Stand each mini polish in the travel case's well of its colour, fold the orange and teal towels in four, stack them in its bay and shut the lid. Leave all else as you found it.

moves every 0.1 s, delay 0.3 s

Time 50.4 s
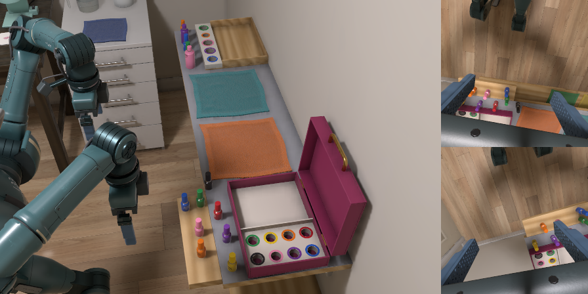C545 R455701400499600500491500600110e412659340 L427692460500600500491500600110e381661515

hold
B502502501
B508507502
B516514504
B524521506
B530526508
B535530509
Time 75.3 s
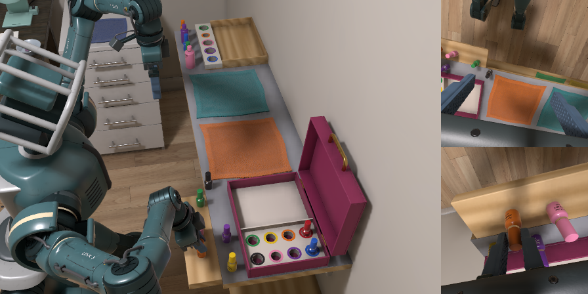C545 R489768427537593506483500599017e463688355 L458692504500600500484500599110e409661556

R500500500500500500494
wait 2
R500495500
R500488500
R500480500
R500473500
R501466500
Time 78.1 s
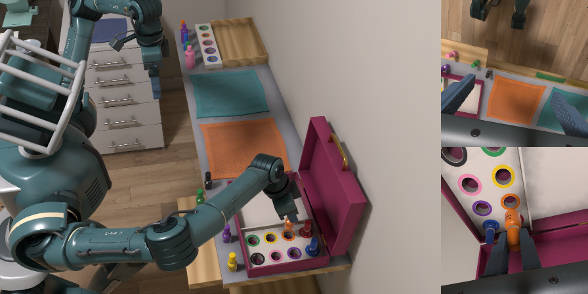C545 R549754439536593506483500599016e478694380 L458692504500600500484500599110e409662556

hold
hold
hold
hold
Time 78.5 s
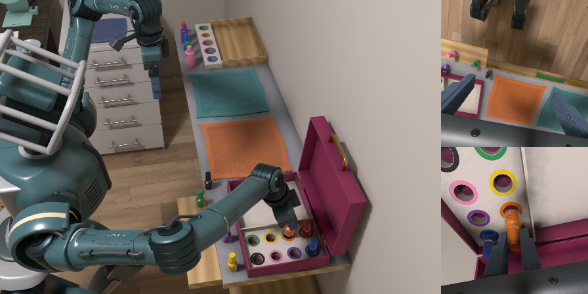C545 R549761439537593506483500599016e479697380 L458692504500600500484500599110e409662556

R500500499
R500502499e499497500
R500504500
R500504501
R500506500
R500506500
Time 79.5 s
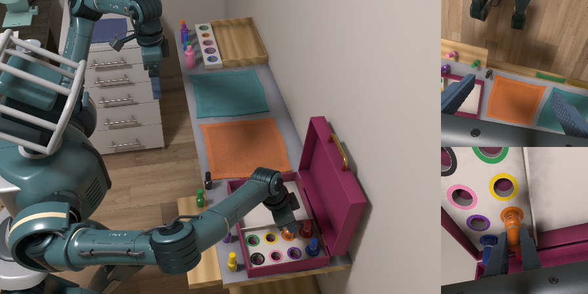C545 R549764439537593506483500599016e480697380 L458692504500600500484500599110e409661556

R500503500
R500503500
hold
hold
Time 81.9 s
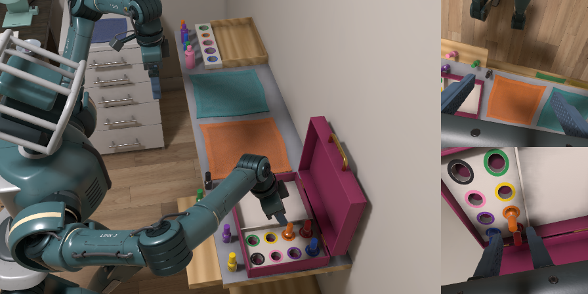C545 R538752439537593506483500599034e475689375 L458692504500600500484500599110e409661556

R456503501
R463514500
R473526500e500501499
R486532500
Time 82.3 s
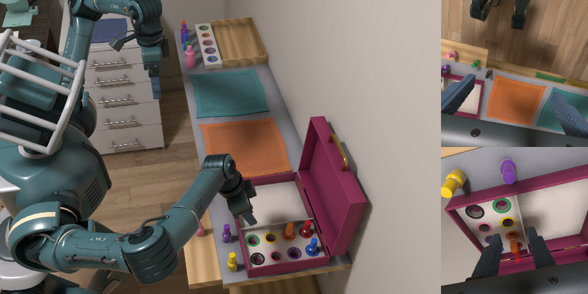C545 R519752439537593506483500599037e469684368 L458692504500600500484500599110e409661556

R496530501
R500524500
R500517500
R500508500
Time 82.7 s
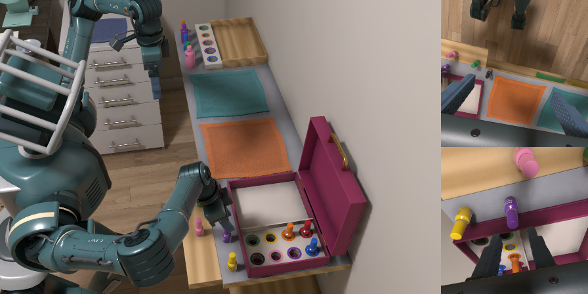C545 R507761439537593506483500599037e469684367 L458692504500600500484500599110e409661556

hold
R500500500
hold
R500500500500500500493
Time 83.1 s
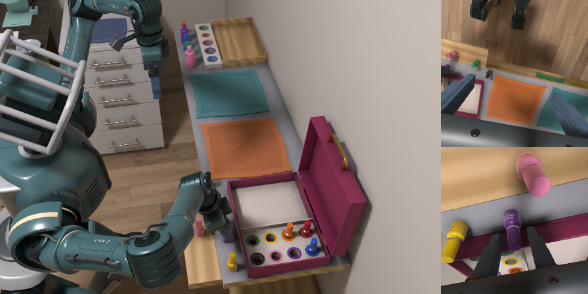C545 R506769439537593506483500599037e471688368 L458692504500600500484500599110e409661556

hold
R500500500500500500493
R500500500500500500493
R500500500500500500493
R500500500500500500493
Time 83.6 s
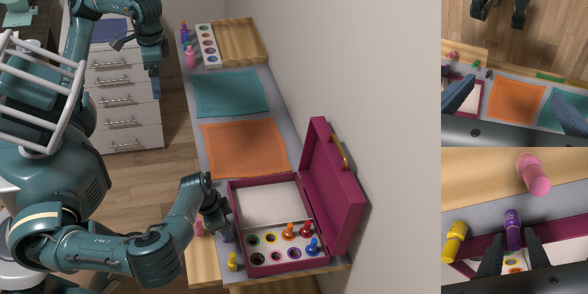C545 R506769439537593506483500599030e471688368 L458692504500600500484500599110e409661556

R500500500500500500493
hold
R500500500500500500493
hold
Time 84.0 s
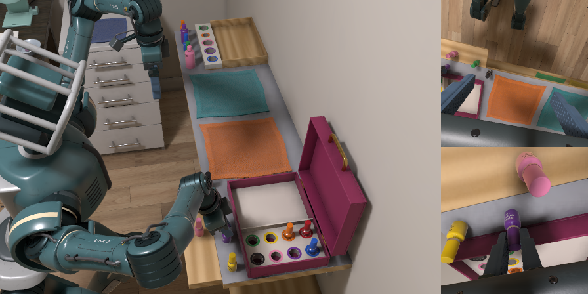C545 R506769439537593506483500599017e471688368 L458692504500600500484500599110e409661556

hold
R500494500500500500504
R500487500
R500479500
R502473499
R510469497e490489495
R519471494e492492496
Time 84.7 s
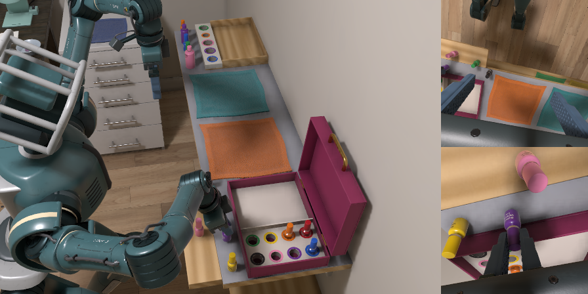C545 R506766439537593506483500599016e471687368 L458692504500600500484500599110e409661556

R530482490e498500496
R539494488
R542500486
R542500486
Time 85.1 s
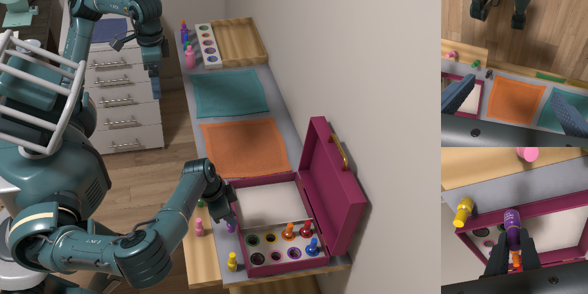C545 R511754438537593506483500599016e467683366 L458692504500600500484500599110e409662556

R542499486
R542500487
R542501487
R539503488e510509512
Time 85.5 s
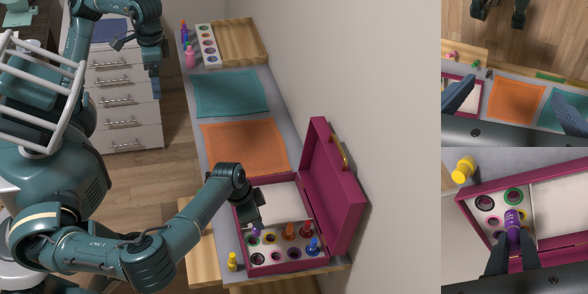C545 R528752432536593506483500599016e470687365 L458692504501600500484500599110e409661556

R529512491
R518520494
R508520497
R502514499
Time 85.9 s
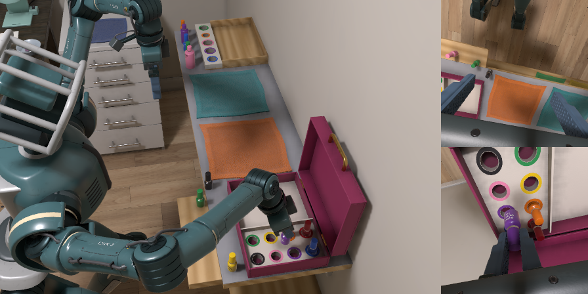C545 R546753426536593507483500599016e474692369 L458692504501600500484500599110e409661556

R499507500
hold
R500500500
R500500500
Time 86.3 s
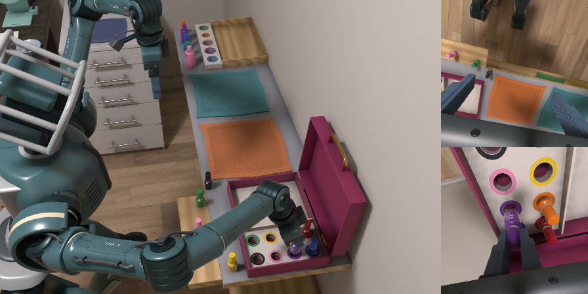C545 R551760425537593506483500599016e476696371 L458692504500600500484500599110e409661556

hold
R500501500
R500502500
R500503500
R500504500
R500506500
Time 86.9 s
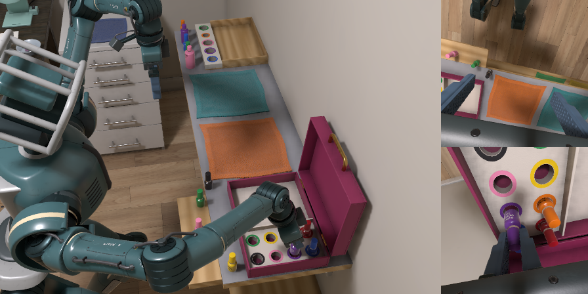C545 R551761425537593506483500599016e476697371 L458692504500600500484500599110e409661556

R500507500
R500507500
R500507500
R500507500
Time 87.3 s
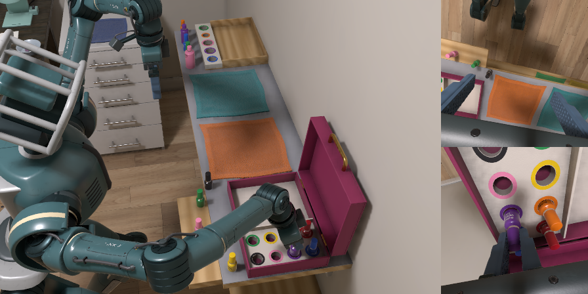C545 R551763425537593506483500599016e477697371 L458692504500600500484500599110e409661556

R500505499
R500503500
R500503500
hold
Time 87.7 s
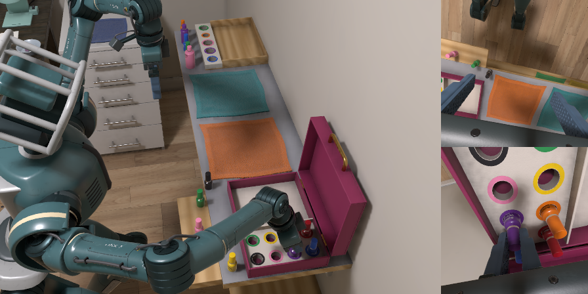C545 R551766425537593506483500599016e477699371 L458692504500600500484500599110e409661556

hold
R500500500500500500518
hold
hold
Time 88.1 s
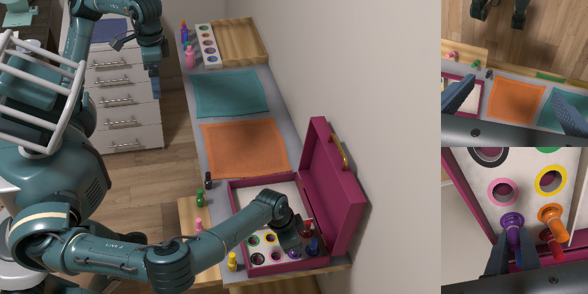C545 R551767425537593506483500599016e477699371 L458692504500600500484500599110e409661556

hold
hold
hold
R500494500
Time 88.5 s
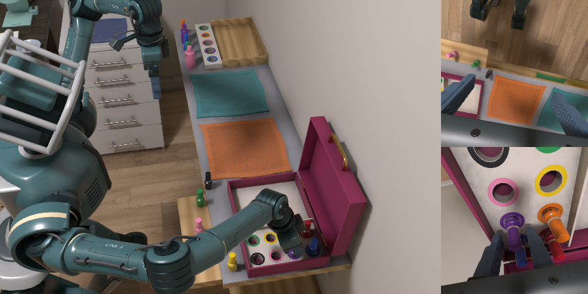C545 R551767425537593506483500599034e477699371 L458692504500600500484500599110e409661556

R500487500
R500478500
R498473499
R487472497e490483492
R474475496
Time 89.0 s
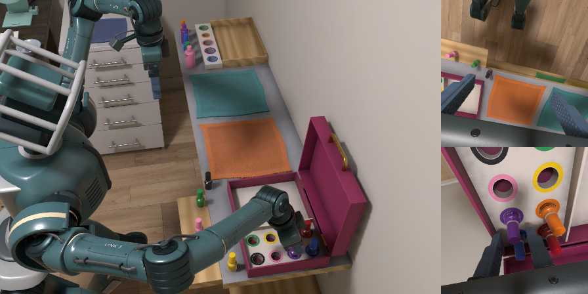C545 R551764425537593506483500599034e477698371 L458692504500600500484500599110e409661556

R464486494
R459496492500500500503
R456501491
R456501492
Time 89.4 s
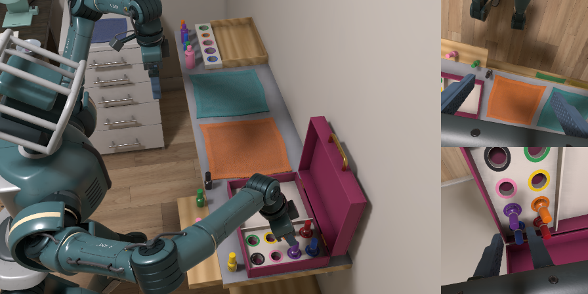C545 R543752423537593507483500599034e473692367 L458692504500600500484500599110e409661556

R455501492e480496478
R457503492e481497480
R464514494
R474525495e496514488
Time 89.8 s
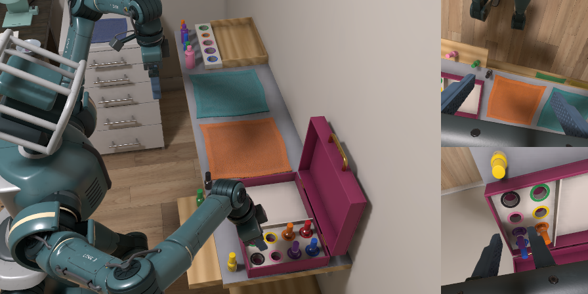C545 R524752420538592507483500599037e464690355 L458692504500600500484500599110e409661556

R486532497e503520492
R496530499
R500524500
R500516501
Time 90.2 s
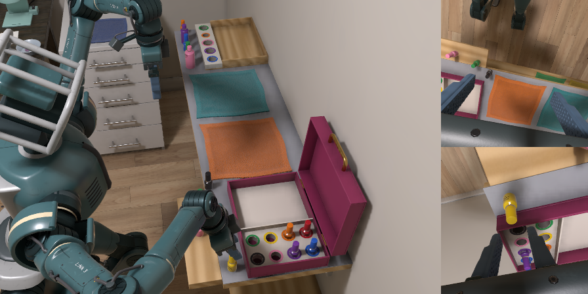C545 R510759417538592507483500599037e458692347 L458692504500600500484500599110e409661556

R499508500
hold
R500500500
hold
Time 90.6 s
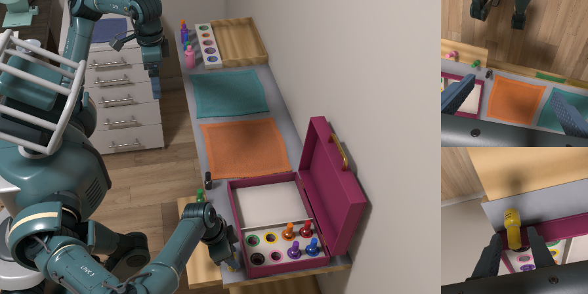C545 R510769417537593506483500599037e461697347 L458692504500600500484500599110e409661556

R501500501500500500493
hold
R500499500500500500493
hold
R500500500500500500493
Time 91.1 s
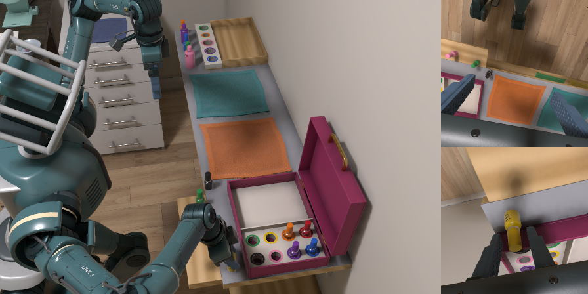C545 R510769417537593507483500599032e461697347 L458692504500600500484500599110e409661556

hold
R500500500500500500493
hold
hold
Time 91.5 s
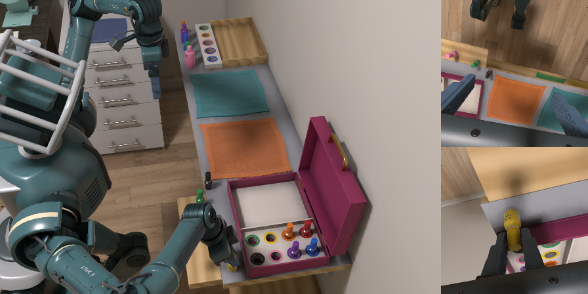C545 R510769417537593507483500599021e461697347 L458692504500600500484500599110e409661556

hold
R500495500500500500494
R500488500
R500480500
R501474500
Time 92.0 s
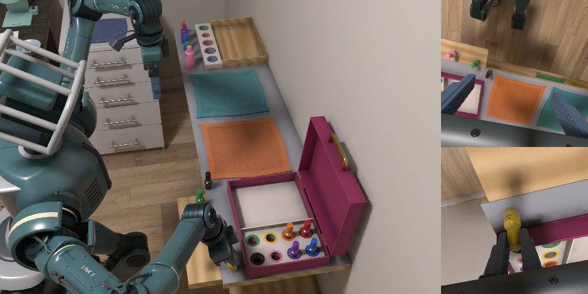C545 R510769417537593507483500599016e461697347 L458692504500600500484500599110e409661556

R506469504
R512468509
R521479517e511486520
R529493523e519489529
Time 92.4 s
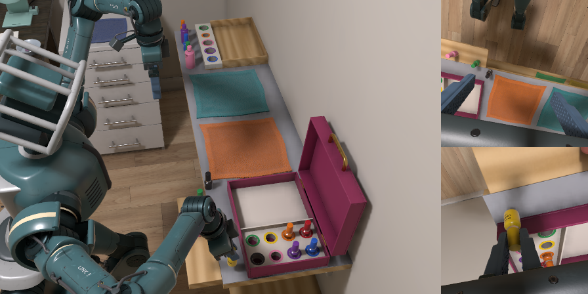C545 R510761417537593507483500599016e459695346 L458692504500600500484500599110e409661556

R533500525
R534500525
R534502525
R531505523
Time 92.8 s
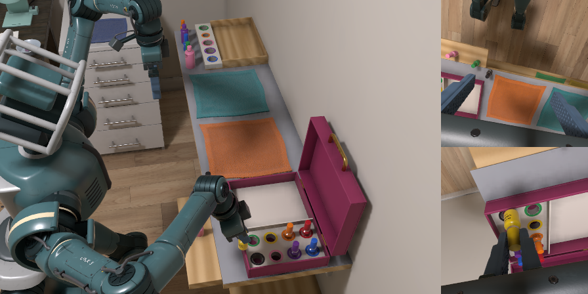C545 R519752424537593506483500599016e464690355 L458692504501600500484500599110e409661556

R522513516
R512520509
R505520504
R502514501500500500500
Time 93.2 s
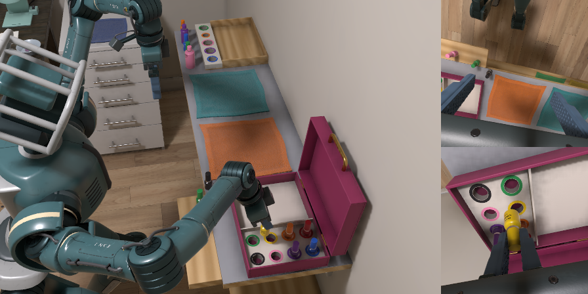C545 R533753435537593506483500599016e473691368 L458692504501600500484500599110e409661556

R500508500e500500501
hold
hold
hold
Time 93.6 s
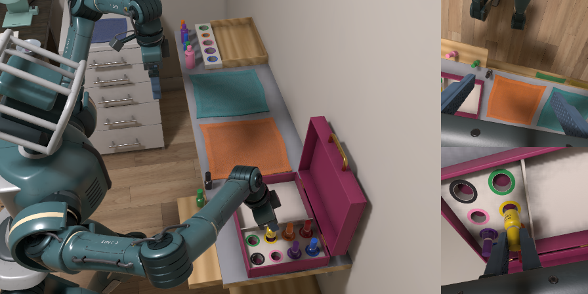C545 R536760437537593506483500599016e476694372 L458692504500600500484500599110e409661556

R500501499
R500502499
R500503499
R500504499
R500506500
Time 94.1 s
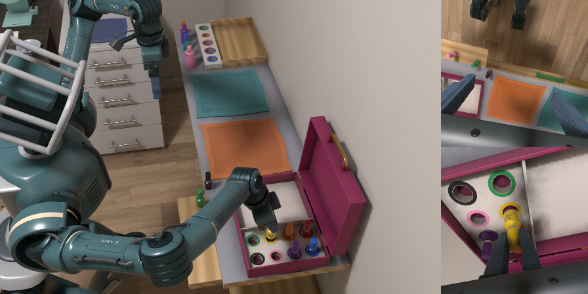C545 R536761437537593506483500599016e476694372 L458692504500600500484500599110e409661556

R500507500
R500507500
R500507500
R500506500
